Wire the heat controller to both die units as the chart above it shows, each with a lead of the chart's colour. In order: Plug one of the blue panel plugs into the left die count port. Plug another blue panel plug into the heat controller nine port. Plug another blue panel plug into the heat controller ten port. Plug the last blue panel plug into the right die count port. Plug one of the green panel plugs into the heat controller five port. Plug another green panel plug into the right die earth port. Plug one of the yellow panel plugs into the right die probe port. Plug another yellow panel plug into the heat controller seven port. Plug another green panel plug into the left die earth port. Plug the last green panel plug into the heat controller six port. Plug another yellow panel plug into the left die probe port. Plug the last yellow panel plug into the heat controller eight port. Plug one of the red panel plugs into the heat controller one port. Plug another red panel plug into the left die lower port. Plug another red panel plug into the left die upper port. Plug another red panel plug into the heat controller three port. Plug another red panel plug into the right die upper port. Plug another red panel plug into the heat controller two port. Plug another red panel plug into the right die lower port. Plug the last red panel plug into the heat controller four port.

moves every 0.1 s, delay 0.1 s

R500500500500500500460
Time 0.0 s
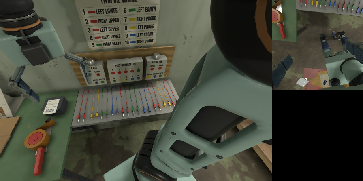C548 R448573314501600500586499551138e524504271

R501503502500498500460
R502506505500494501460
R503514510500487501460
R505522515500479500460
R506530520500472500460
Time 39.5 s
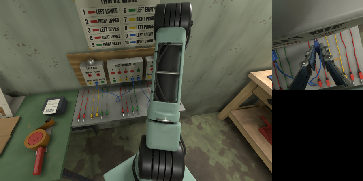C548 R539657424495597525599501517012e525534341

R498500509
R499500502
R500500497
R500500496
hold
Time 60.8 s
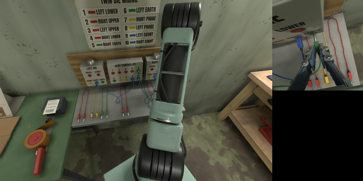C548 R551658422495596529599501517012e530534339

R498500512
R498500513
R498500515
R498501517
R498501514
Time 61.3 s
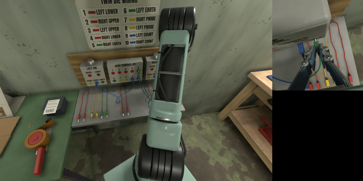C548 R550658427494596528598501517012e529537343

R499501507
R500501503
R500501498
R500500498
R500500498
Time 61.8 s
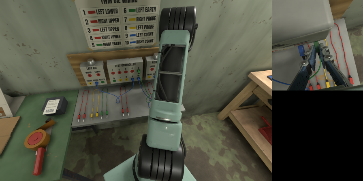C548 R550658426495595529599500517012e529536342

R500500498500500500500
hold
hold
R501500498499500500511
hold
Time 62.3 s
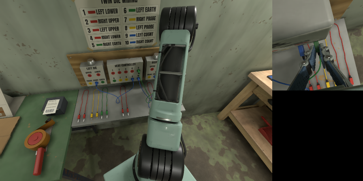C548 R550658426495595530599500517012e529536342

hold
hold
R500499500
R500493498
R501487494500501500500
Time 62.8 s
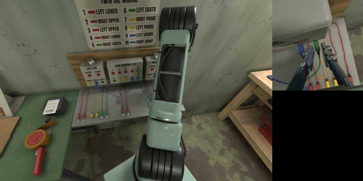C548 R550657426495596529599500517023e529536342

R503483481500505500500e492482484
R504484468500512500500e487476477
R504490461500523500500e479476477
R504497459499533500500
R503501462499538500500
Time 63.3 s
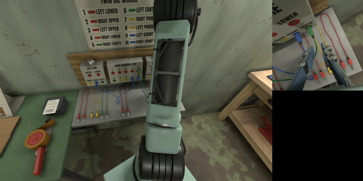C548 R552650412502595530600500491023e524526333

R503502465499540501500
R503502469498541501500
R503502473498542500500
R502504477498543500500
R502505479498542500500
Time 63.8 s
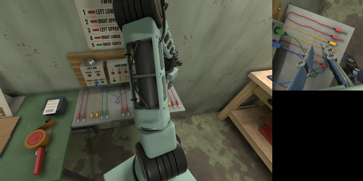C548 R554650394521596520565501424023e503523328

R502507483498541499500e456529515
R501509487499542499500e461534518
R501511491499542500500e471536520
R502512494499542500500
R502513497499543500500
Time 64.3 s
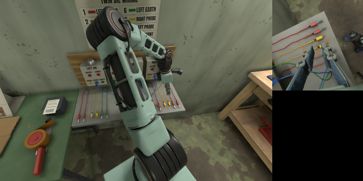C548 R555654387529596498491501400023e483538335

R501514500499542500500
R502516501500542500500
R502517502500542500500
R501518501500541501500
R502518501500539501500
